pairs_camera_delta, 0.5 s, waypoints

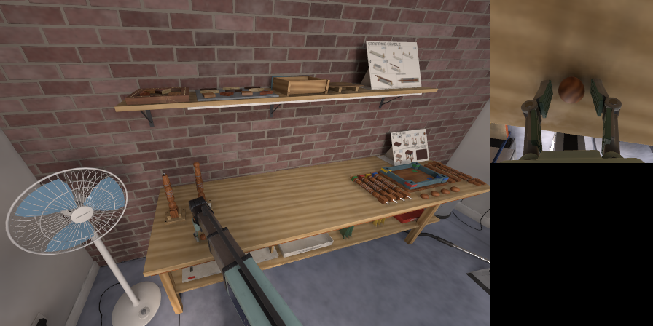R -228 400 1004, 0 86 51, 86 -26 44, 53. Base. Camera 872, 0 -86 -51

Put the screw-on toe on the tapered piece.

position x=+0 y=-2 z=-1 grip=-53 | base forward=+0 left=+0 turn_left=+0.0
